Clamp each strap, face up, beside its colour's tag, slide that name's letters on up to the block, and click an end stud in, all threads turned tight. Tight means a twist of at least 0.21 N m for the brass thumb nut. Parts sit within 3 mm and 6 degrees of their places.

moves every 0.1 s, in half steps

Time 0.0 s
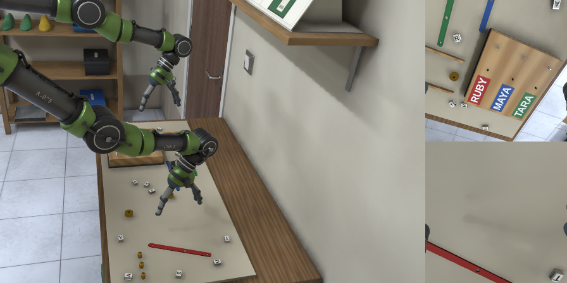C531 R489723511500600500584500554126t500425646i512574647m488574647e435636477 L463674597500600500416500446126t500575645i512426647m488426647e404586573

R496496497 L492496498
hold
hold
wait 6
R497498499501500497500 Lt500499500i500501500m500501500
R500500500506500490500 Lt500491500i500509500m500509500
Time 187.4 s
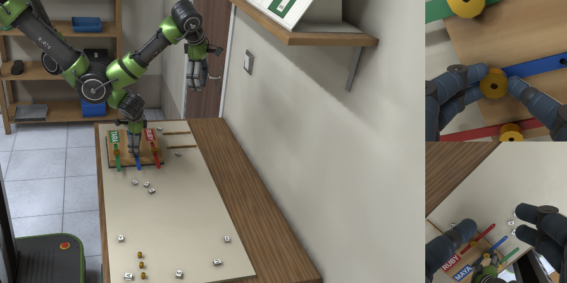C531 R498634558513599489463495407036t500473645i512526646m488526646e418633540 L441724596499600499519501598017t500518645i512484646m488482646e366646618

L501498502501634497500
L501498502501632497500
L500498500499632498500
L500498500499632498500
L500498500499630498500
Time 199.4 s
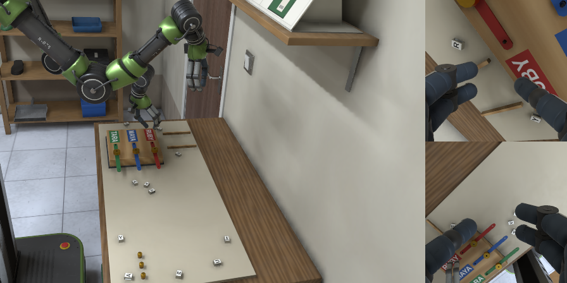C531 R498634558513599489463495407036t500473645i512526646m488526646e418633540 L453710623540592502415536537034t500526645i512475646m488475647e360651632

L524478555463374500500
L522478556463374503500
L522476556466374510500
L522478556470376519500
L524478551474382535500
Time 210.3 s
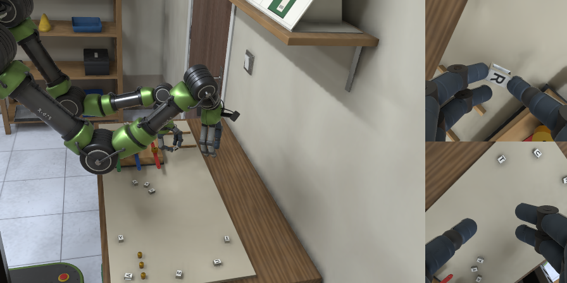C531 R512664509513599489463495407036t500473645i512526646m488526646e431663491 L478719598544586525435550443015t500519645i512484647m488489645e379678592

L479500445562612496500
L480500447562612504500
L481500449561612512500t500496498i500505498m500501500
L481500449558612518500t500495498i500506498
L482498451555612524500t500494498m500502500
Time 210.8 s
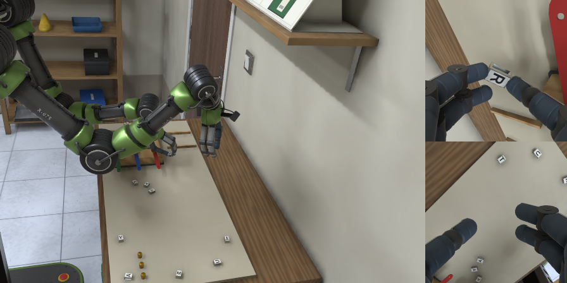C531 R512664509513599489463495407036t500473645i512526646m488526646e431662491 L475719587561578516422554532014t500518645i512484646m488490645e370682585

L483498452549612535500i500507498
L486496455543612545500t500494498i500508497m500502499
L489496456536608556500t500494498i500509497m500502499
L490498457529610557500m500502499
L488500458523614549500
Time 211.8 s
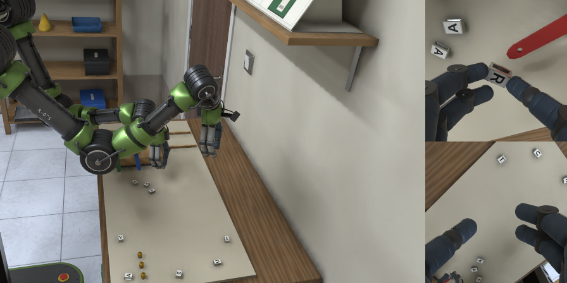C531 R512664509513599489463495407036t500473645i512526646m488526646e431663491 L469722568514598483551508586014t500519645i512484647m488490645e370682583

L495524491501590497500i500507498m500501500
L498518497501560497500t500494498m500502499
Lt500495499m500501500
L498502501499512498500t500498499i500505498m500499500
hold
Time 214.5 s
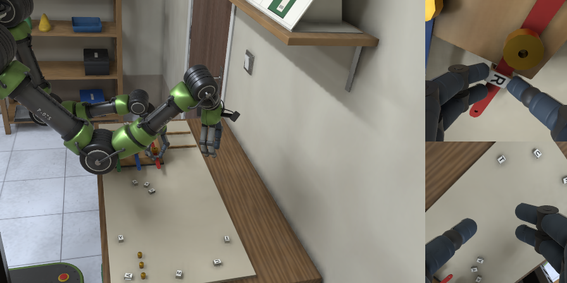C531 R512664509513599489463495407036t500473645i512526646m488526646e431662491 L462727590506597478581508558016t500519645i512485646m488485647e358685591

R493512488500496500500t500502500i500498500m500498500 Lt500497499i500503499m500507498
R487530473499490498500t500507499i500495499m500495499 Lt500501500i500501500m500501500
R481558449499482498500t500503500i500498500m500498500 Lt500502500i500498500m500498500
R475580429499476498500t500499500i500501500m500501500 L499496503t500503500i500497500m500497500
R471596411499472498500t500496501 L497480506t500504500i500496500m500496500
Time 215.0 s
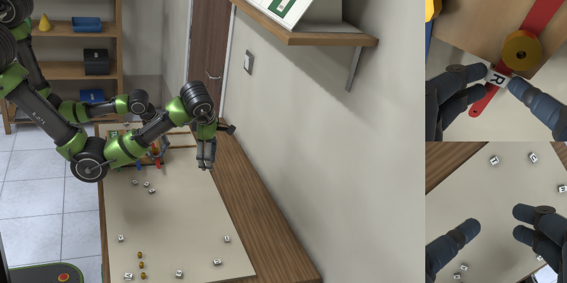C531 R509674500515598490473495404032t500476645i512524646m488524646e426667487 L462726590507597478581508558020t500520645i512483646m488483647e358685591

R466606402499468498500 L493462513502496499500t500509500i500492500m500490500
R465610400499466498500 L484440537500488500500t500509500
R464612399496466497500 L473428563497480499500t500504500i500494500m500494499
R465612400498466497500 L464418591497472499500t500499500i500497500
R466612398498466497500 L456414607497466499500t500498500
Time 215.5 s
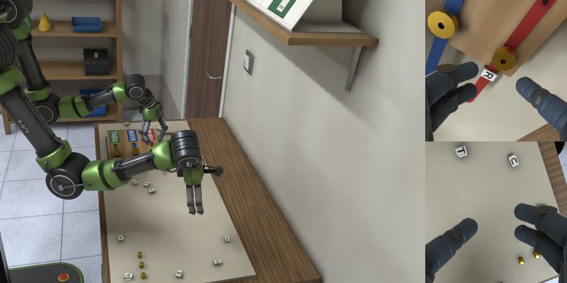C531 R503698479519598494497494400035t500473646i512525646m488525646e414675478 L458713601510597478573508568035t500527645i512475647m488474646e358686592

R467612399498466497500 L452410616497464499500
R467612399498468497500 L451410619497462499500
R468604406499470498500 L452408620497462499500
R471592415499472498500 L451408619497462499500
R477570435499478498500 L451408619497462499500
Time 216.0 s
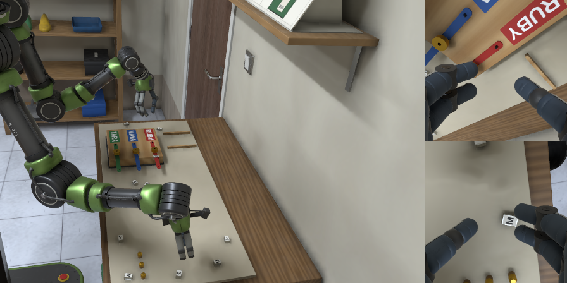C531 R496721458522598498519494402035t500473646i512525646m488525646e407678471 L448694626517596479552509585035t500527645i512475647m488474646e360685598

R482550455497484499500 L453410618497464499500
R489526476 L455416612497466499500
L460424600497470499500
L468442578499476498500
L477458554500482500500
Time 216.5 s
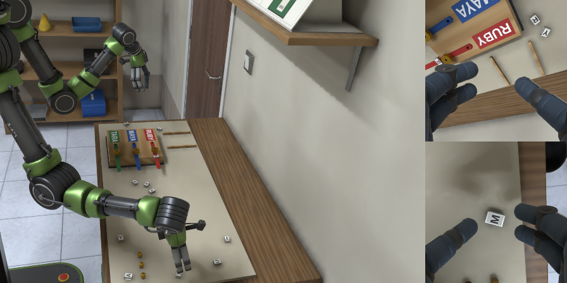C531 R495726454522598498524493403035t500473646i512525646m488525646e406678469 L440678648523596481532511594035t500527645i512475647m488474646e367681607

L486478528
hold
hold
hold
hold
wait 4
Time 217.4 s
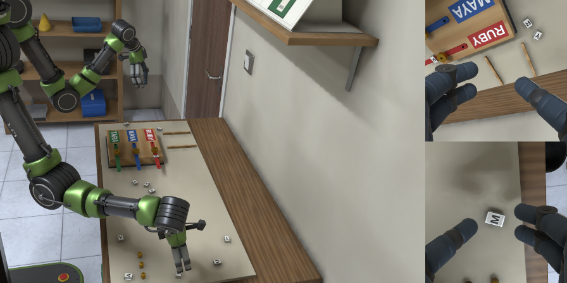C531 R495726454522598498524493403035t500473646i512525646m488525646e406678469 L439676650523596482529511595035t500527645i512475647m488474646e369681610

R497514499502502499500
R497530499502504499500
R496544500500506500500
R498548501
R497542502499504498500
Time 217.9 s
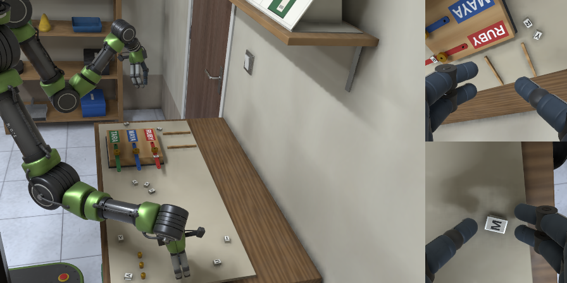C531 R495733454522598498522493403035t500473646i512525646m488525646e406678469 L439676650523596482529511595035t500527645i512475647m488474646e369681610

R498532501
R497518499
R497506499500500500500
R497502499
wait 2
Rt500508500i500492500m500492500
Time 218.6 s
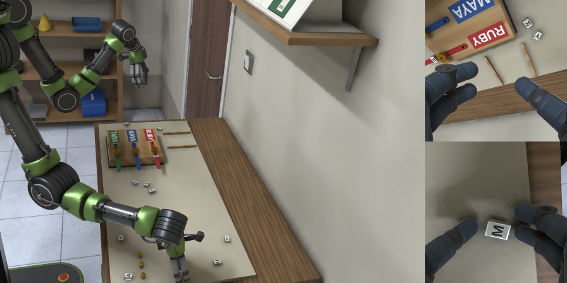C531 R495736454522597498521493402035t500474645i512525646m488525646e405679469 L439676650523596482529511595035t500527645i512475647m488474646e369681610

Rt500501500i500499500m500499500
Rt500505498i500497499m500497499
Rt500509497i500495498m500495498
Rt500510498i500493499m500493499 L499498498
Rm500495499
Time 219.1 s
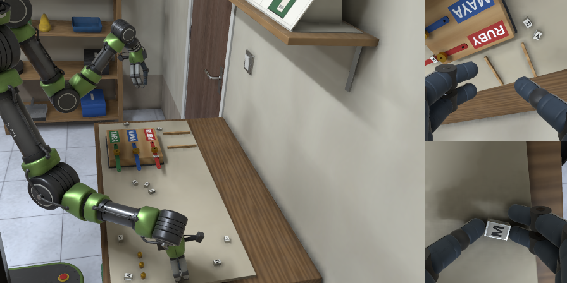C531 R495736454522597498521493402019t500482643i512518645m488518645e405679469 L439676650523596482529511595035t500527645i512475647m488474646e369681610

Rm500496500
Rt500504499i500497500m500495499
R498492501t500505499m500494499
R498482501i500498500
R498472501i500498499m500493498
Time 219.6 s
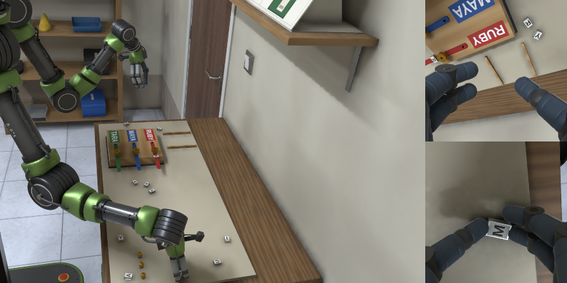C531 R495735454522597497521493402015t500484644i512514645m488518646e405679469 L439676650523596482529511595035t500527645i512475647m488474646e369681610

R498470501t500505499m500492498
R497476499i500498500
hold
Rm500491497
Rt500505498
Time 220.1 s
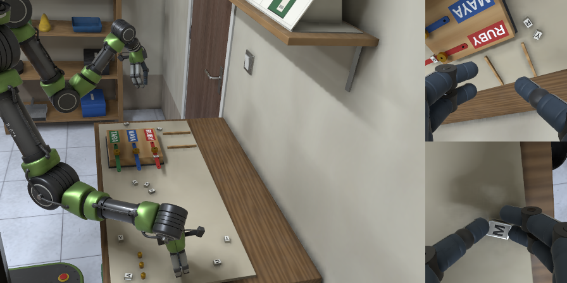C531 R495731454522597497521493403013t500485644i512512645m488518646e405679469 L439676650523596482529511595035t500527645i512475647m488474646e369681610

R498498501
hold
hold
R498490501e503492501 L497492499e501492502
R498476501e503478501 L497478499e501478502
R498460501e503462501 L498460501e501462502
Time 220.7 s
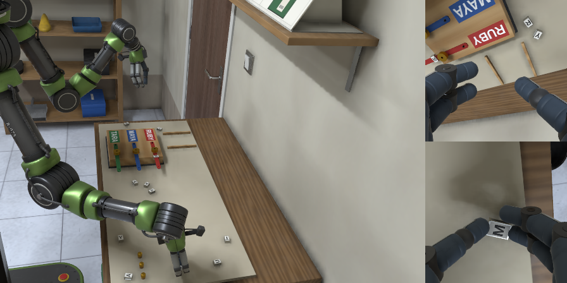C531 R495730454522597497521493402013t500485644i512512645m488518646e405678469 L439675650523596482529511595035t500527645i512475647m488474646e369680610

R497444499e502450499 L498444501e505450504
R497434499e502446499 L497436502e507444505
R497436499e502446499 L496438500e506444503
R498442501e503446501 L497444499e504446503
R498448501e503446501 L498448501e501448502
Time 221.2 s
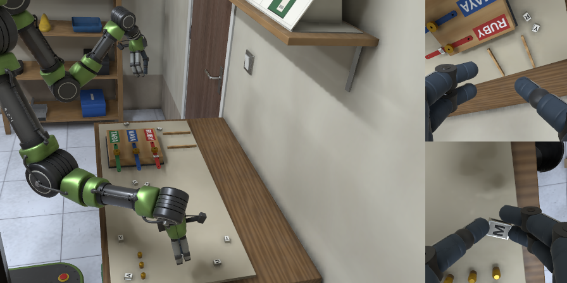C531 R495718454522597497521493402013t500485644i512512645m488518646e405667469 L439663650523596482529511595035t500527645i512475647m488474646e370668610

R498446501e503446501 L498446501e503446501
R498446501e503446501 L498444501e503446501
R497446499e502446499 L497446499e501446502
R497446499e502446499 L497446499e500446500
R497450499e502446499 L497450499e499448498
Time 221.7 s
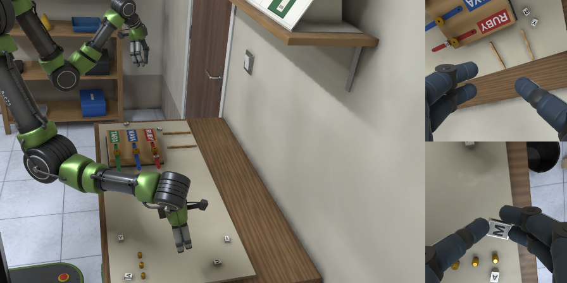C531 R495708454522597497521493403013t500485644i512512645m488518646e405656469 L439653650523596482529511595035t500527645i512475647m488474646e370657610

R498458501e503446501 L498458501e494450497
R498474501e503460501 L498474501e494464497
hold
L496498500
hold
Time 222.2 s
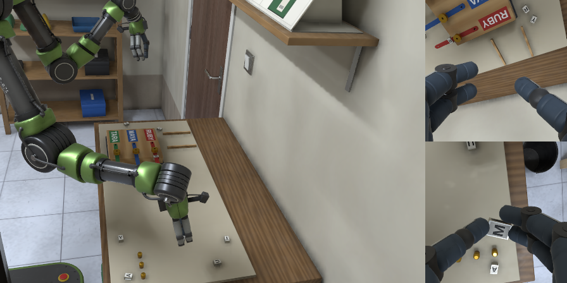C531 R495702454522597497521493402013t500485644i512512645m488518646e405648469 L439646650523596482529511595035t500527645i512475647m488474646e368650609

hold
hold
B494500500
B480500500
B464500500
B453500499
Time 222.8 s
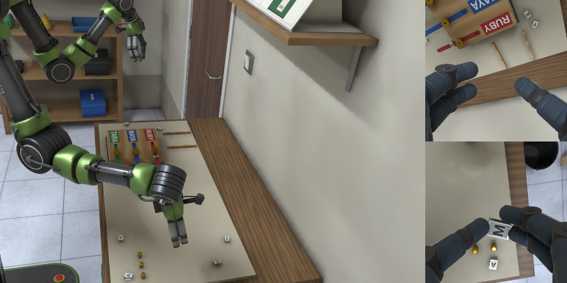C531 R492702453522598497521493403013t500485644i512512645m488518646e398649467 L437647649522596482529511595035t500527645i512475647m488474646e361651607

R482488496 B451500499
B457500500
B472500500
hold
hold
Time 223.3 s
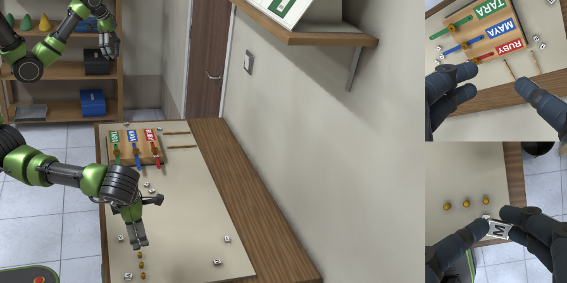C531 R467700446524597498521493402013t500485644i512512645m488518646e380648462 L411645642524595483529510595035t500527645i512475647m488474646e344650603

hold
Rt500505499i500499500m500490497
hold
hold
hold
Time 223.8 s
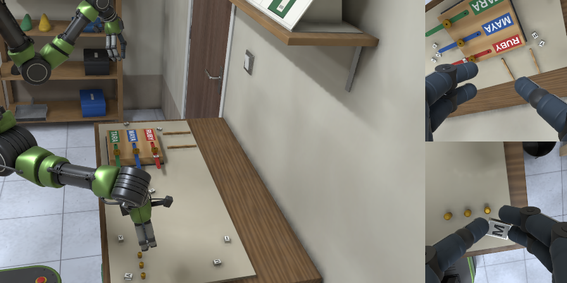C531 R471701448522597497521493402013t500484645i512511645m488518646e381649463 L416646643523596482529511595035t500527645i512475647m488474646e345651603

hold
hold
hold
hold
hold
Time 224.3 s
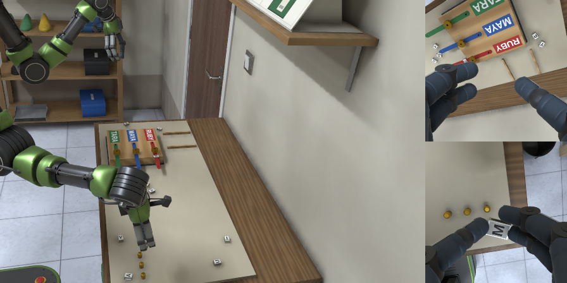C531 R471702448522597497521493402013t500484645i512511645m488518646e381648463 L416647643523596482529511595035t500527645i512475647m488474646e345650603

R489498513499482494500
R487502530497460486500
R484510554488430470500 L496498500
R484516571481408458500
R481520586475392455500
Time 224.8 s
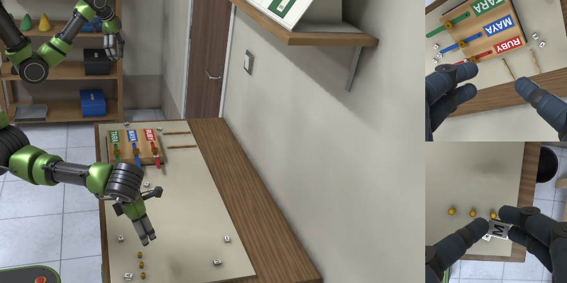C531 R469703455536593502550482415013t500484645i512511645m488518646e376651466 L415646643523596482529511595035t500527645i512475647m488474646e345651603

R479520594472384458500
R477518598467378470500
R478520599465376478500
R480518600461376487500
R483520601459376493500
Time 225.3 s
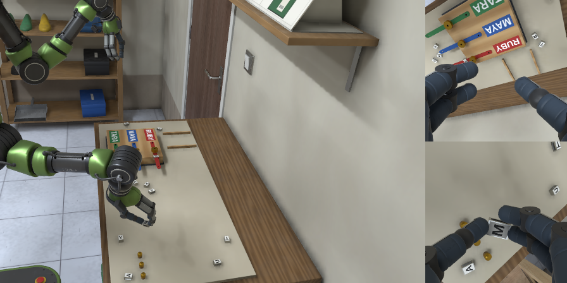C531 R466707475547586520588454489013t500484645i512511645m488518646e369654474 L415646643523596482529511595035t500527645i512475647m488474646e345651603

R483518601460376502500
R484518603459376509500
R483518601461376517500
R486518599463378523500
R487516592468384536500
